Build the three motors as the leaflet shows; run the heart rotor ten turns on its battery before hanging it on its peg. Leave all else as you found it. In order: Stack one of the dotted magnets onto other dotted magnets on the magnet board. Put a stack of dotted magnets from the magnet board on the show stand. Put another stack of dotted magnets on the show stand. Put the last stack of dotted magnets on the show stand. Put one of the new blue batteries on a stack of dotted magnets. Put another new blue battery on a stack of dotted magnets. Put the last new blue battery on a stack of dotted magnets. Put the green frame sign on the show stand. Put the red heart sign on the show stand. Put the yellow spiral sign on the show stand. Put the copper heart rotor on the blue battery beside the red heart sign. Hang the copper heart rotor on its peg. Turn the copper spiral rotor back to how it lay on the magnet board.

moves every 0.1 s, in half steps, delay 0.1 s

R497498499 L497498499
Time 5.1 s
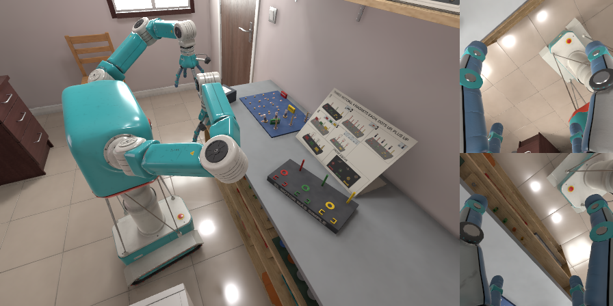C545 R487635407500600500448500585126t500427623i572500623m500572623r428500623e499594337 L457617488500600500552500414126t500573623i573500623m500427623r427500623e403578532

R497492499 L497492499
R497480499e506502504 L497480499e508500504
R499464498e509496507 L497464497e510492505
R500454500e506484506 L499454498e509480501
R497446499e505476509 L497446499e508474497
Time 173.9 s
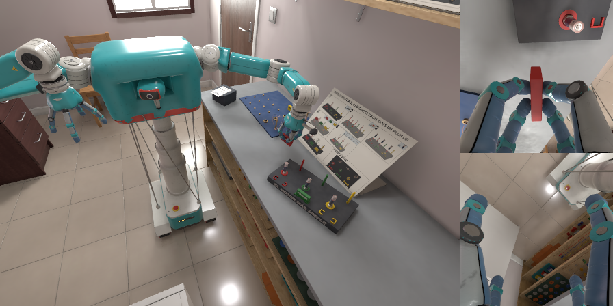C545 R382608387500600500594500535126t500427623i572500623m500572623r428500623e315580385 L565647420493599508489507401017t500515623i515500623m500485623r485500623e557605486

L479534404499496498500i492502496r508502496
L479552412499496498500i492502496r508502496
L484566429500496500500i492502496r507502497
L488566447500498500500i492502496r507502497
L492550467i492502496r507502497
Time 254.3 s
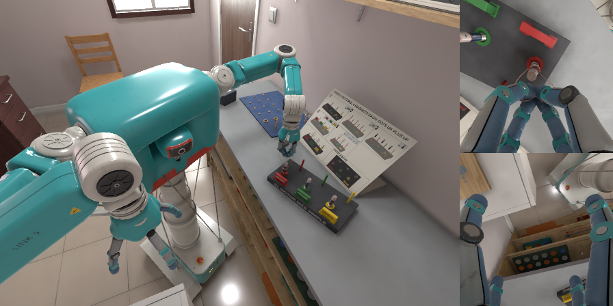C545 R463608294500600500565500576126t500427623i572500623m500572623r428500623e405580260 L562654405505599489408500461003t500507623i509500623m500492623r492500623e561589482

L502494489512500504500
L503494490510500503500
L500496494
L501498497503500501500t500501500
L500498500503500501500
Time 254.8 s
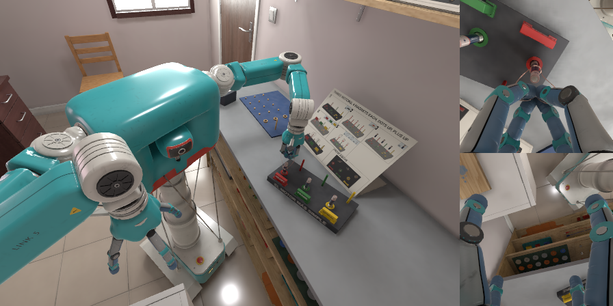C545 R463608294499600500565500576126t500427623i572500623m500572623r428500623e405580260 L563653403501600499408500461003t500507623i509500623m500492623r492500623e565593475

hold
hold
L500482500t500499500m500501499r501500499
L500466500i498500499
L498456501
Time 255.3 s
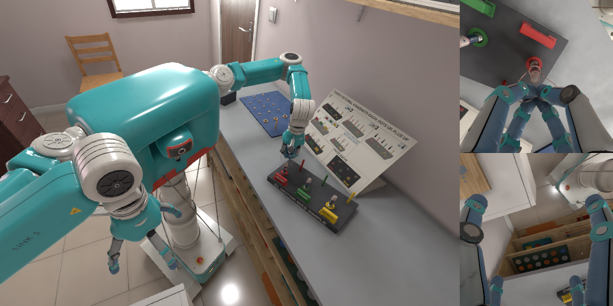C545 R463608294499600500565500576126t500427623i572500623m500572623r428500623e405580260 L563652402500600500408500461003t500509623i509500623m500492623r493500623e565593474

L499456503i499500500
L501464504
L505474502
L510484503
L516490503
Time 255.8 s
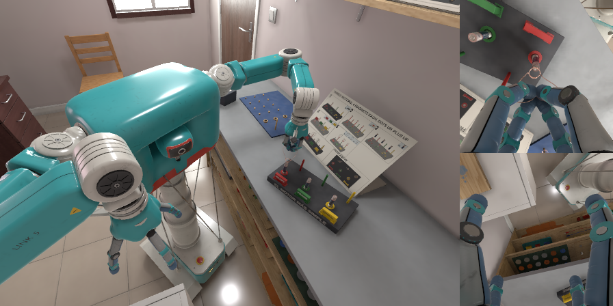C545 R463608294499600500565500576126t500427623i572500623m500572623r428500623e405580260 L564642403500600500408500461002t500508623i508500623m500492622r493500622e565589475

L529494505
L541496507
L550498510
L555498510r499500500
L548498509
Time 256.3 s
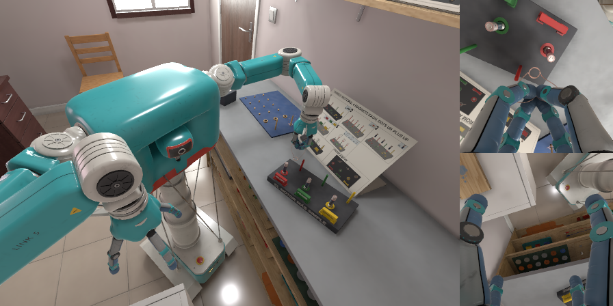C545 R463608294499600500565500576126t500427623i572500623m500572623r428500623e405580260 L573641404500600500408500461002t500508623i508500623m500492622r493500622e564588475

L536500506
L523500505
L510498503
L503496501
hold
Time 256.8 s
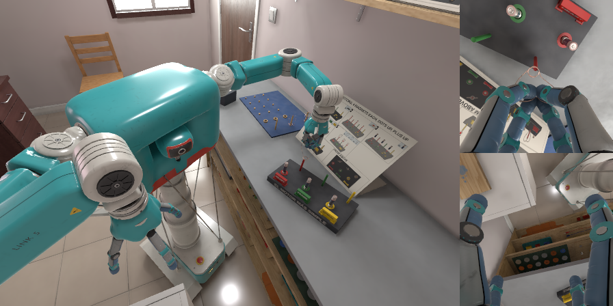C545 R463608294499600500565500576126t500427623i572500623m500572623r428500623e405580260 L582641406500600500408500461002t500508623i508500623m500492622r492500622e564589475

hold
hold
L496500501
L494504502
L494504502
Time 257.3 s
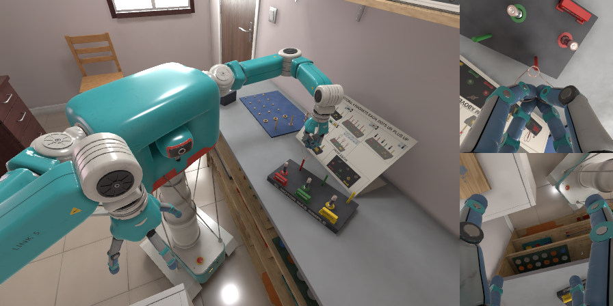C545 R463608294499600500565500576126t500427623i572500623m500572623r428500623e405580260 L582641405500600500408500461002t500508623i508500623m500492622r492500622e564589475

L494504502
L496510501
L498520501
L498532501
L498540501
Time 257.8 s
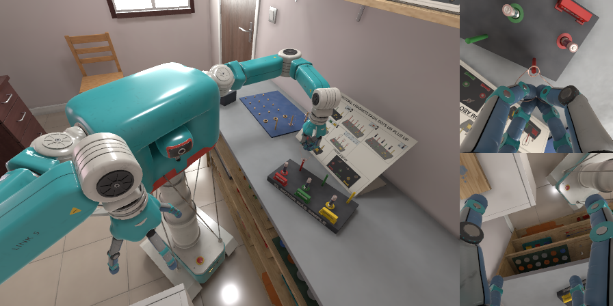C545 R462608294499600500565500576126t500427623i572500623m500572623r428500623e405580260 L581645406500600500408500461002t500508623i508500623m500492622r492500622e564590476

L501544502
L501542504
L501532502
L498518501
L500512500
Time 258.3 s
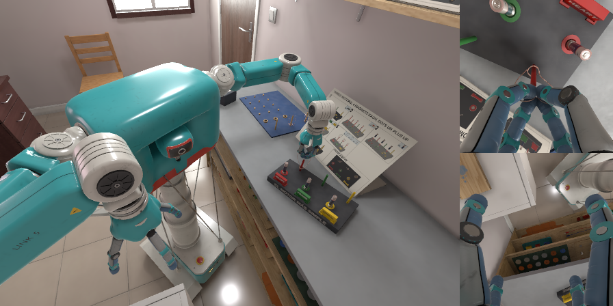C545 R463608294499600500565500576126t500427623i572500623m500572623r428500623e405580260 L581656406500600500408500461002t500508623i508500623m500492622r492500622e565595475

L498510501
hold
L499500503t500501500i501500500m500499501r499500501
hold
hold
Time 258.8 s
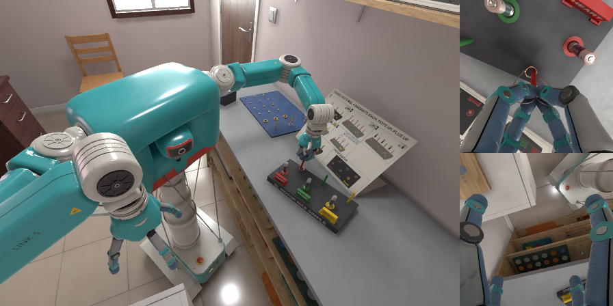C545 R463608294499600500565500576126t500427623i572500623m500572623r428500623e405580260 L581659406500600500408500461003t500508623i508500623m500492623r491500623e565596475

Lr501500500
hold
Lt500506500i506500500m500494500r495500500
Lt500508500i508500500m500492500r492500500
Lr493500500
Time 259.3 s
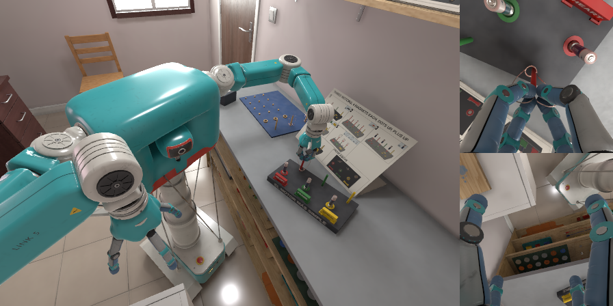C545 R463608294499600500565500576126t500427623i572500623m500572623r428500623e405580260 L581659406500600500408500461006t500510623i510500623m500491623r490500623e565596475

hold
hold
hold
hold
hold
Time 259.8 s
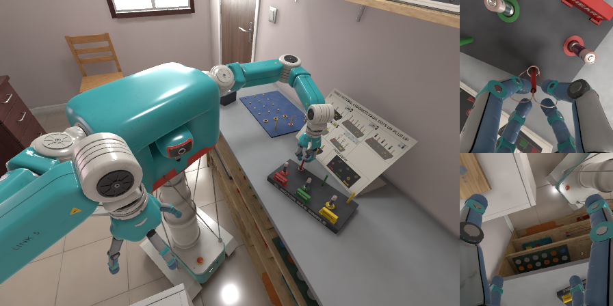C545 R463608294499600500565500576126t500427623i572500623m500572623r428500623e405580260 L581659406500600500408500461020t500517623i517500623m500483623r484500623e565596475

L498482501
L499464503
L498456507500494500500
L499460515500488500500r499500500
L499470528500478500500
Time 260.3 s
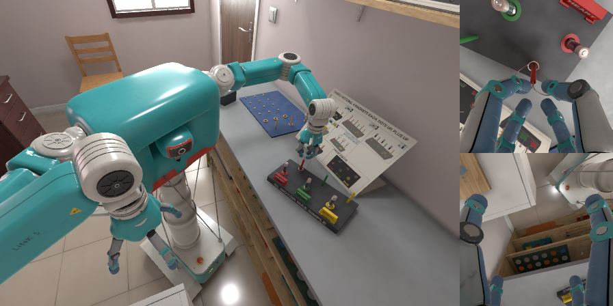C545 R463608294499600500565500576126t500427623i572500623m500572623r428500623e405580260 L581653407500600500409500459020t500517623i517500623m500483623r484500623e564593476

L501480538500468500500
L501490544500464500500
L501496546500462500500
L501498544500464500500
L501498544500464500500
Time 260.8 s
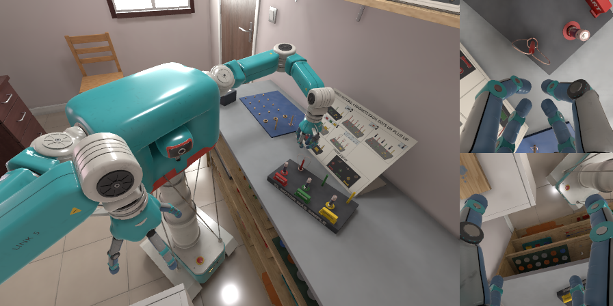C545 R463608294499600500565500576126t500427623i572500623m500572623r428500623e405580260 L582649418500600500427500432020t500517623i517500623m500483623r483500623e558585486

L499498545500464500500
L501498544500464500500
L500496542500464500500
L498498543501464502500
L501498544501464502500
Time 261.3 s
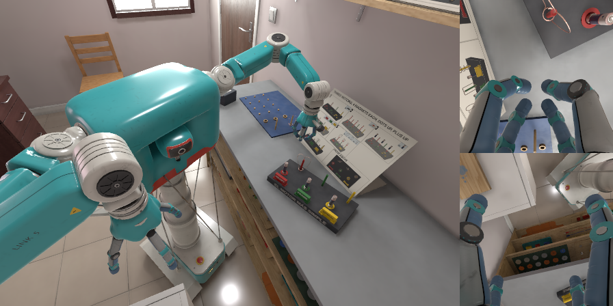C545 R463608294499600500565500576126t500427623i572500623m500572623r428500623e405580260 L582649428500600500451500413020t500517623i517500623m500483623r483500623e552579492

L501498544500464500500
L501496544500464500500
L499498545500464500500
L501498544500464500500
L501498544500462500500
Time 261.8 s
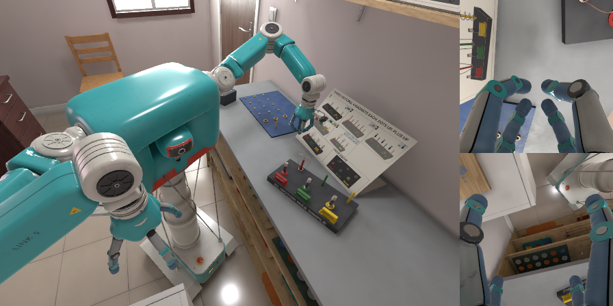C545 R462608294499600500565500576126t500427623i572500623m500572623r428500623e405580260 L582649440500600500484500401020t500517623i517500623m500483623r483500623e545571497

L501496544500462500500
L499498545500464500500
L501498544502464499500
L501498544502464499500
L501498544500464500500
